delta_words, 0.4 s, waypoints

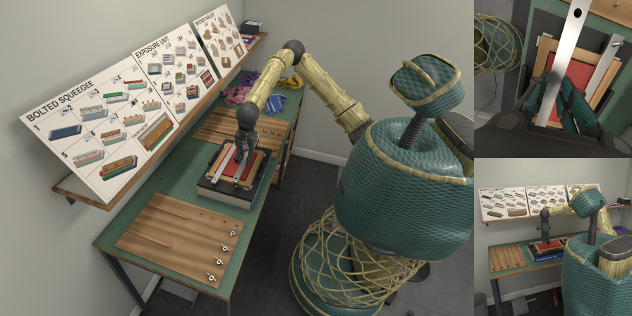R 48 758 821, 0 100 0, -94 0 34, 24. Camera 937, 1 68 74, 100 -2 0

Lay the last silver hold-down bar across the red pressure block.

R right 1 down 3 away 3 tipaway 0 close 24
